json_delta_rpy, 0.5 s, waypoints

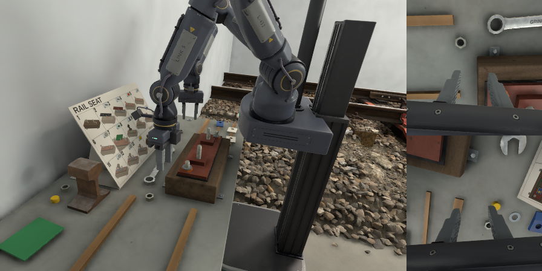R 406 -22 131, 0 0 -100, 94 33 0, 42. L 368 392 126, 0 0 -100, -11 -99 0, 42. Base. Camera 139 984 514, 17 -89 -42, -97 -22 8

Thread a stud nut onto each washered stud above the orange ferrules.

{"right": {"position": {"x": 130.3, "y": -72.4, "z": -27.7}, "rotation": {"roll": 0.1, "pitch": -0.3, "yaw": -41.2}}, "left": {"position": {"x": 35.7, "y": 32.0, "z": -65.8}, "rotation": {"roll": 0.1, "pitch": 0.0, "yaw": 2.2}}}
